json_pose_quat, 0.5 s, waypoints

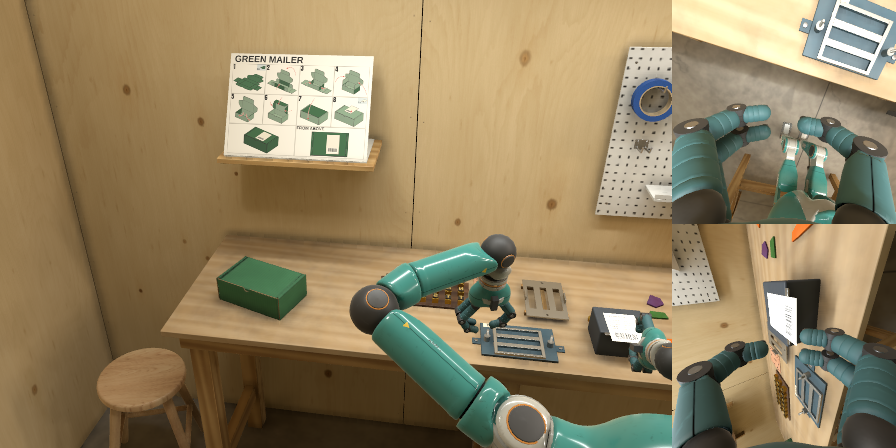R 545 -90 938, 89 0 -46, -46 0 -89, 30, tips 0 -24 130, 12 23 131, -12 23 130. L 467 271 987, 19 4 -98, 24 -97 1, 26, tips 0 22 130, 12 -21 131, -12 -21 131. Base. Camera -690 385 1863, 86 17 -47, 18 -98 -2
{"right": {"position": [0.545, -0.090, 0.938], "rotation": [0.364, -0.605, 0.605, -0.367], "gripper": 0.030, "thumb": [0.000, -0.024, 0.130], "index": [0.012, 0.023, 0.131], "middle": [-0.012, 0.023, 0.130]}, "left": {"position": [0.467, 0.271, 0.987], "rotation": [0.007, -0.988, -0.119, -0.095], "gripper": 0.026, "thumb": [0.000, 0.022, 0.130], "index": [0.012, -0.021, 0.131], "middle": [-0.012, -0.021, 0.131]}, "base": [0.000, 0.000, 0.000]}

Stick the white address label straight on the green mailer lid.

{"right": {"position": [0.569, -0.091, 0.911], "rotation": [0.389, -0.589, 0.591, -0.391], "gripper": 0.021, "thumb": [0.000, -0.020, 0.129], "index": [0.012, 0.020, 0.131], "middle": [-0.012, 0.019, 0.130]}}
